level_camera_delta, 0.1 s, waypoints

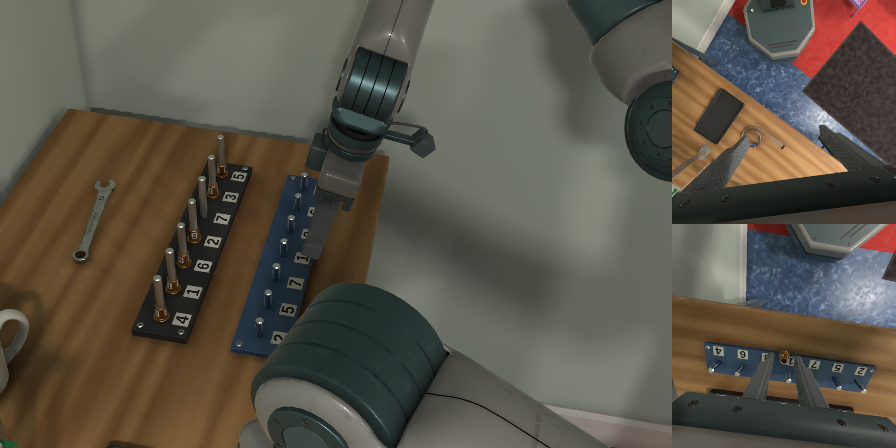R 19 805 854, -21 98 4, -16 0 -99, 36. L 26 574 241, 0 100 0, 58 0 -81, 128. Camera 842, 4 67 74, 100 -6 0

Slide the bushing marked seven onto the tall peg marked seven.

R500511499501499500500 L500500500500500500500
